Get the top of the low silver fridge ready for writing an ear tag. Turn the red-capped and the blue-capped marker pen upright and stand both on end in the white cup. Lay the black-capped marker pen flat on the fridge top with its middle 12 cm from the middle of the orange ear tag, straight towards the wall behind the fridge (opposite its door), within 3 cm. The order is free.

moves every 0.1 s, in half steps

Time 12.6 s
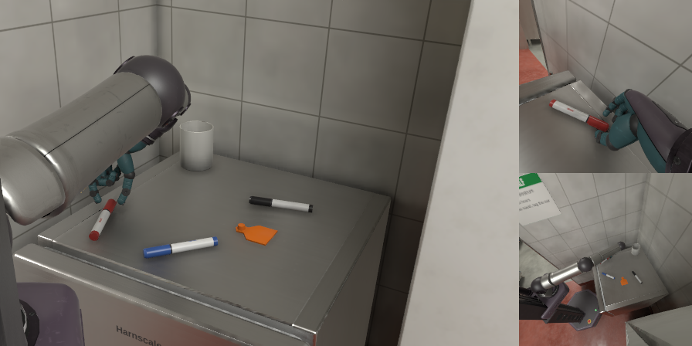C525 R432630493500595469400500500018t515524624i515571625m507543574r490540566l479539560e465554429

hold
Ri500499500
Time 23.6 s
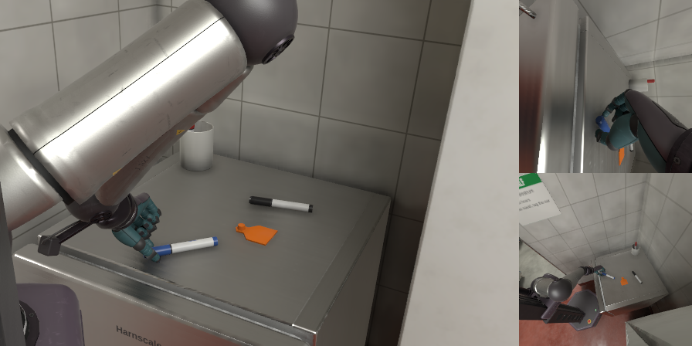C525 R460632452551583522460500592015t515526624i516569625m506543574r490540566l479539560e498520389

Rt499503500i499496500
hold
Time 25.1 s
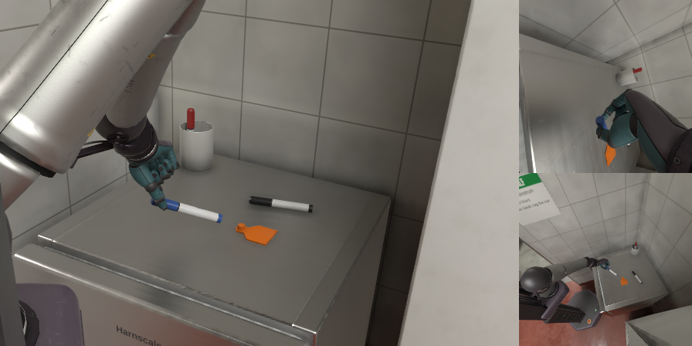C525 R463612467534594508478499598007t515531624i516561625m506544568r490540560l479539554e483499381

R515416605498536548500m500500497r500501497l500501498e516514504
R518414610498540552500e556546509
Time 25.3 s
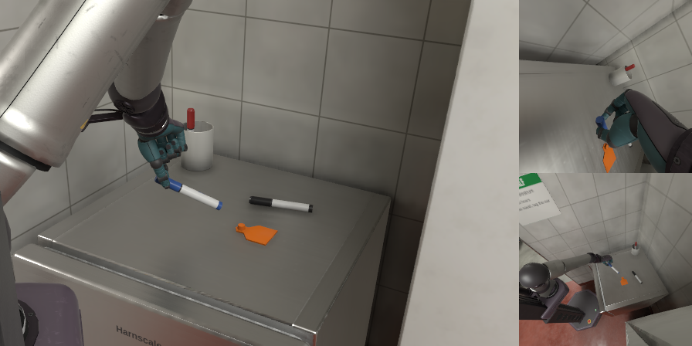C525 R463605475523597505488498599007t515531624i516561625m506544566r490540559l479540553e482498381

R521412615500542556500m500500497l500501498e568566518
R522406621502544559500m500501498r499501499e560570528
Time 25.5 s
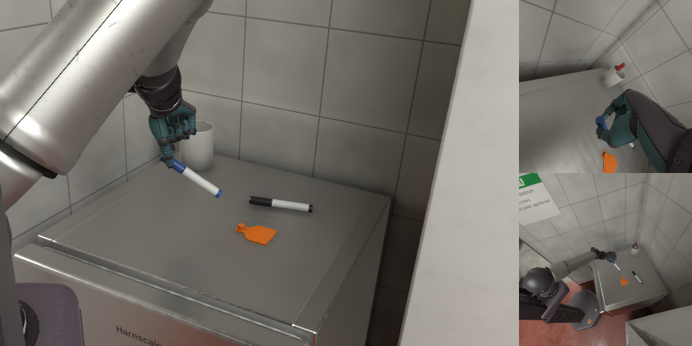C525 R465598484509600502500498600007t515531624i516561625m506544565r490541557l479541552e487503382

R523406623506546561500
R524410625510548561500
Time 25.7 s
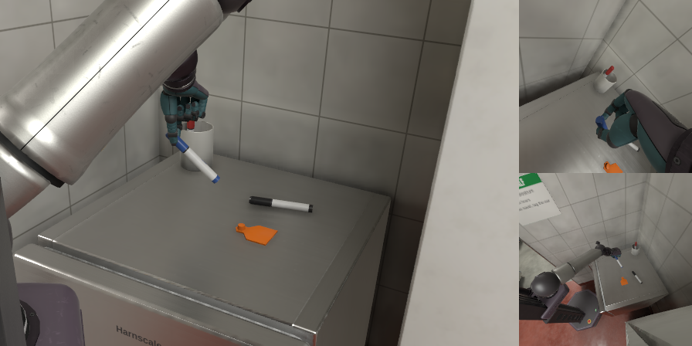C525 R466591494493600503513498599007t515531624i516561625m506544563r490541557l478541551e491509385

R523420628515548561500m500501499r500501499l500501499
R525436634518548559500
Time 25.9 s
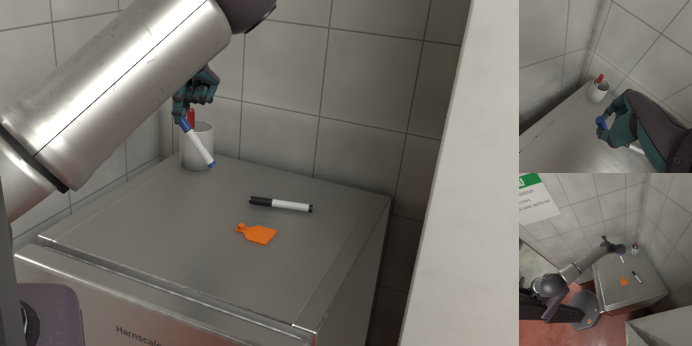C525 R467584505478597508526498597007t515531624i516561625m506545563r490542557l478541551e493514389

R525454638524548558500
R525470643528548556500
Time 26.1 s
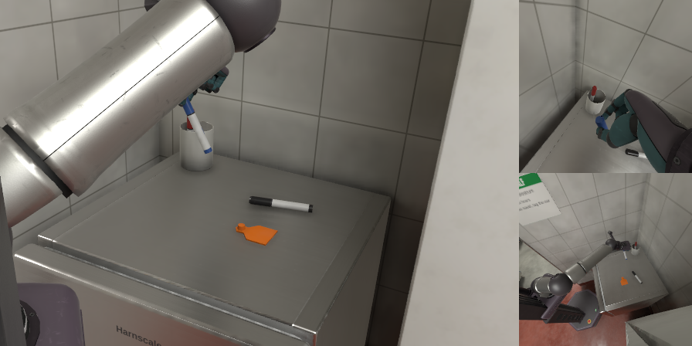C525 R469580516464592517538498592007t515531624i516561625m506545563r490542556l478542551e494519394

R525484645531548554500
R523492639531546549500e464566581
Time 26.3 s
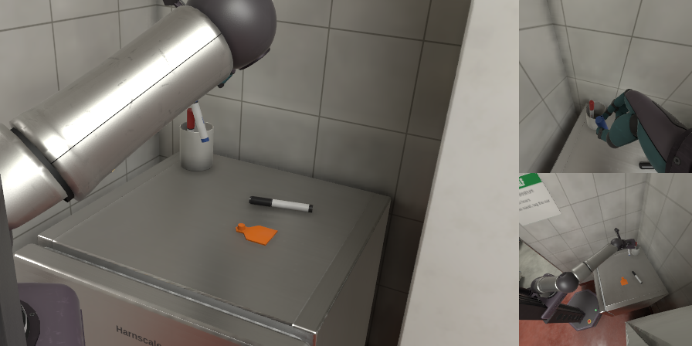C525 R470578528454584529550498586007t515531624i516561625m506545562r490542556l478542551e493526400

R520496625530542543500e458560578
R515496600524534533500
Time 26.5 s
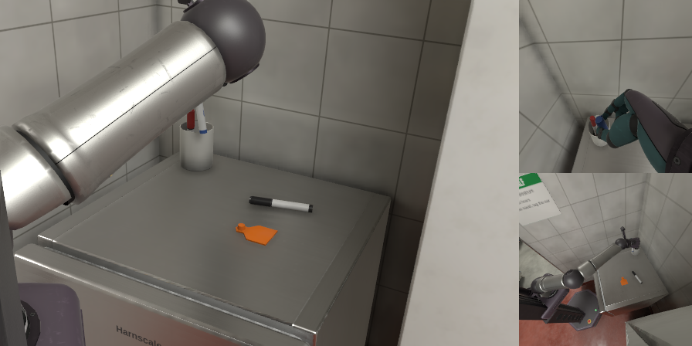C525 R472578539448575541560499580007t515531624i516561625m506545562r490542556l478542551e490531407

R510496573519526524500
R505496544511516515500
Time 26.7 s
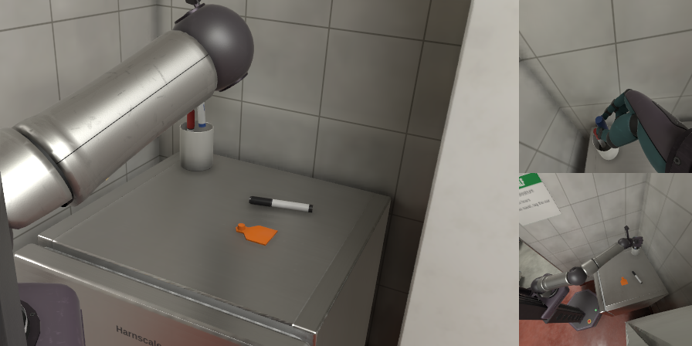C525 R473577547446568549567500575007t515531624i516561625m506545562r490542556l478542551e487534411

R500498521507510508500
R500496507
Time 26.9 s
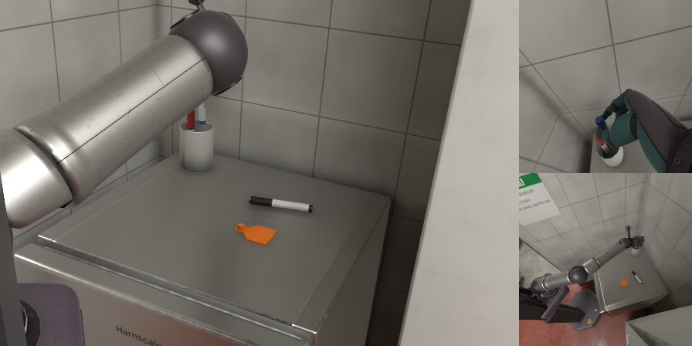C525 R473577549445566552569500572007t515531624i516561625m506545562r490542556l478542551e486536413

hold
hold
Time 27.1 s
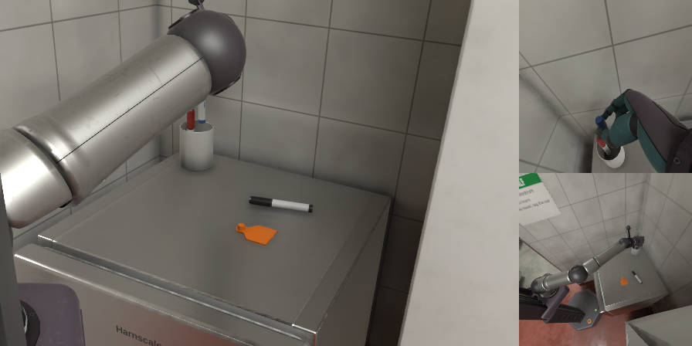C525 R473577550445565553570500572007t515531624i516561625m506545562r490542556l478542551e485536413

hold
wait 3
R497496495
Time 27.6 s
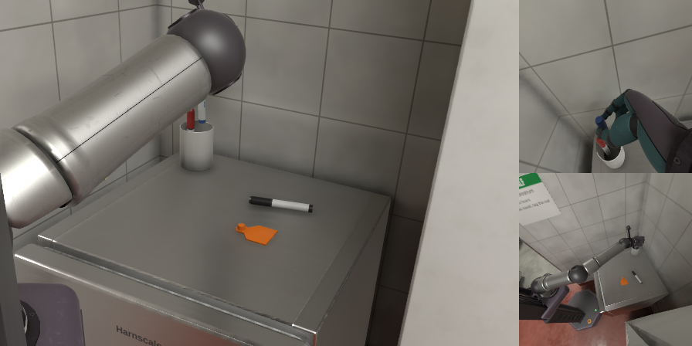C525 R473577550446565553570500572007t515531624i516561625m506545562r490542556l478542551e485536413

hold
hold
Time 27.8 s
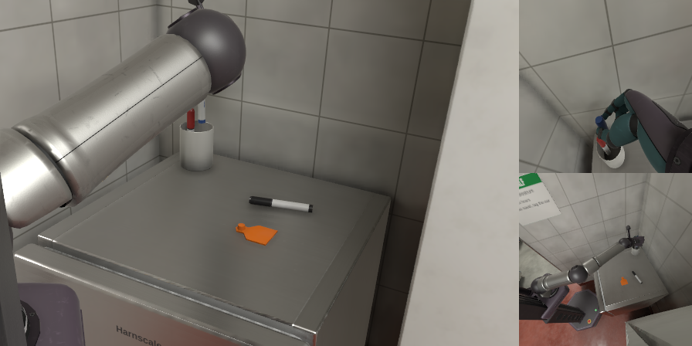C525 R473577550446565553570500572007t515531624i516561625m506545562r490542556l478542551e485535413

hold
R500510496
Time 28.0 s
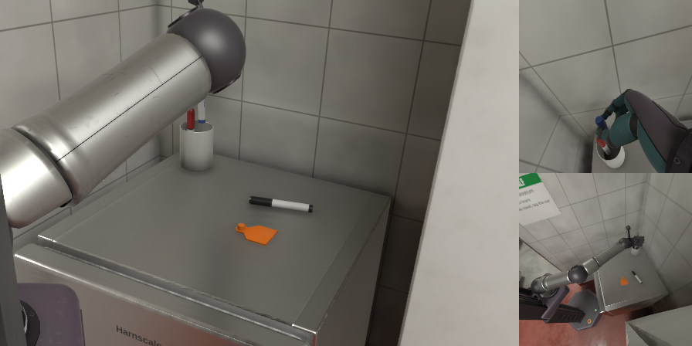C525 R473577550446565553570500572007t515531624i516561625m506545562r490542556l478542551e485535413

R501526497
R501556497
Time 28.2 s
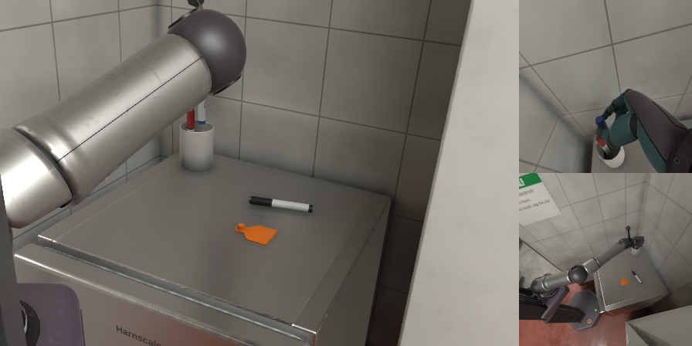C525 R473578549446565553570500572007t515531624i516561625m506545562r490542556l478542551e486536413

R499580498
R498602497
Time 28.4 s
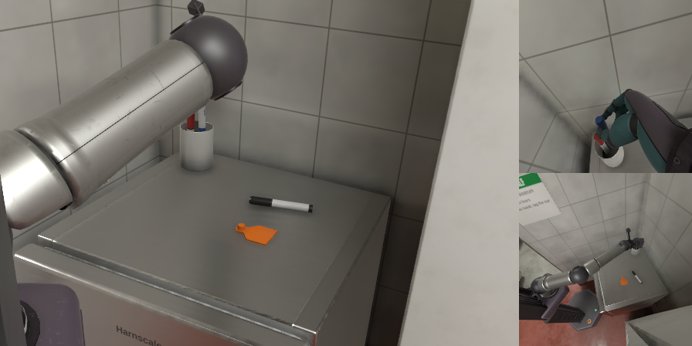C525 R473584550446565553570500572007t515531624i516561625m506545562r490542556l478542551e486538413

R498608497t502511497i501491498r500501500
R498598497
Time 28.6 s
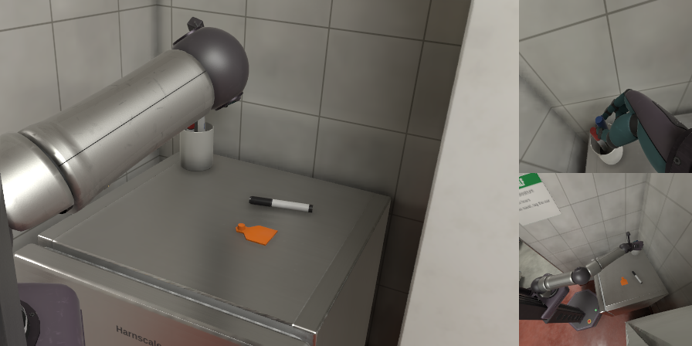C525 R473592550446565553570500572007t515531624i516561625m506545562r490542556l478542551e487542414

R498580497
R498554497
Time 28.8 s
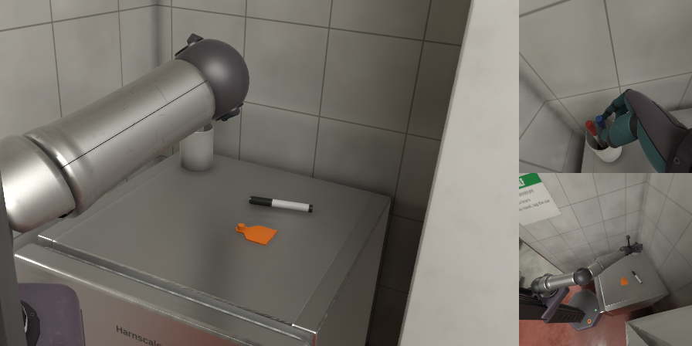C525 R473600550445565553570500572007t516532624i516562625m507545562r490543556l478542551e487545415

R500532496
hold
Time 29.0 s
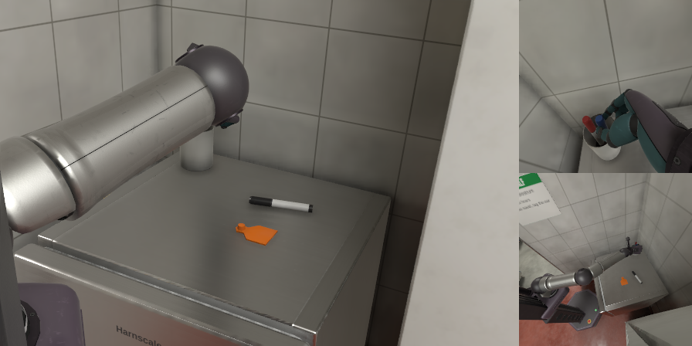C525 R473603550445565553570500572007t516532624i516562625m507545562r490543556l478542551e487547416

hold
hold
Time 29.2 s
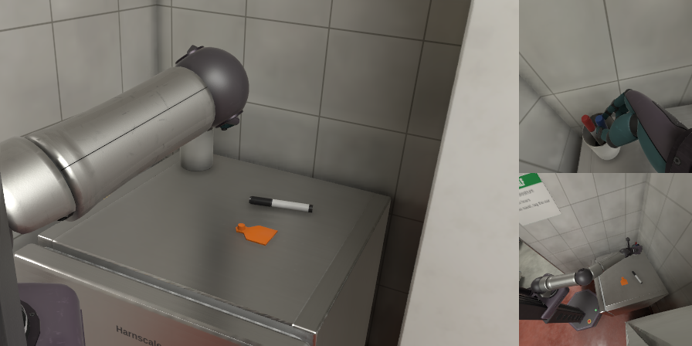C525 R473604549446565553570500572007t516532624i516562625m507545562r490543556l478542551e487547416

R499500498
hold
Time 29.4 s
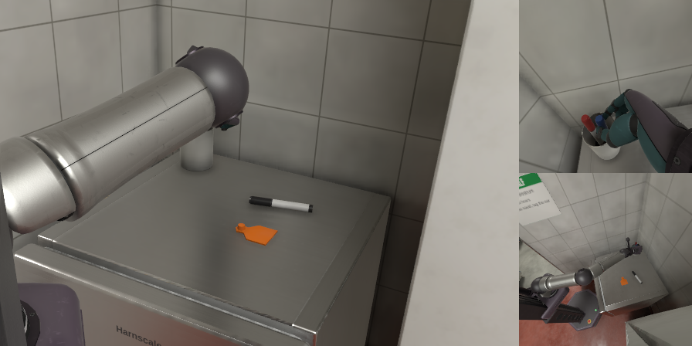C525 R473604549446565553570500572007t516532624i516562625m507545562r490543556l478542551e487547416

hold
Rt500507498i501492498
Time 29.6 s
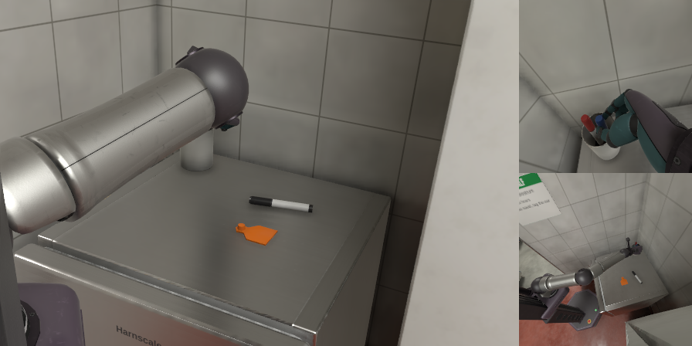C525 R473604550446565553570500572007t516531624i515562626m507545562r490543556l478542551e487548416

R498498497t500502499i500497499
Rt500499500i500501500
Rt500497500i500503500
